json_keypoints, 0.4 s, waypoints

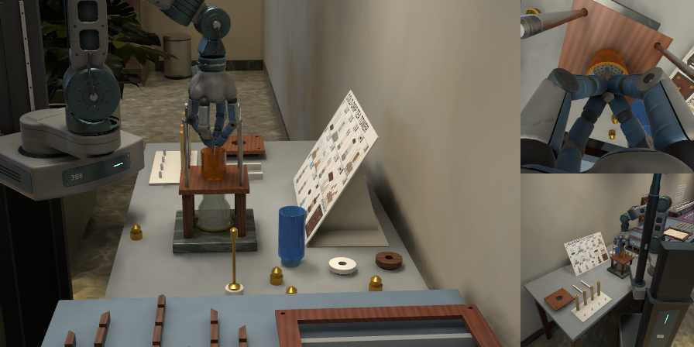R 352 232 961, 0 0 -100, 91 42 -1, 8, tips 0 -13 157, 14 0 157, 0 14 157, -14 0 156. Base. Camera 1495 -813 1459, -65 68 -35, 72 69 0
{"arm": {"points": [352.8, 232.6, 1080.9, 339.5, 226.4, 961.0, 365.0, 238.2, 960.8], "thumb": [0.0, -12.7, 156.9], "index": [13.6, 0.0, 156.7], "middle": [0.0, 14.4, 157.0], "ring": [-13.8, 0.0, 156.3]}, "base": [0.0, 0.0, 0.000]}

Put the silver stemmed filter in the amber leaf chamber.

{"arm": {"points": [352.7, 232.5, 1073.8, 343.2, 228.2, 953.9, 361.4, 236.6, 953.8], "thumb": [0.0, -0.8, 150.8], "index": [-3.0, 0.0, 147.6], "middle": [0.0, -5.6, 145.1], "ring": [1.2, 1.0, 148.2]}, "base": [0.1, 0.0, 0.000]}
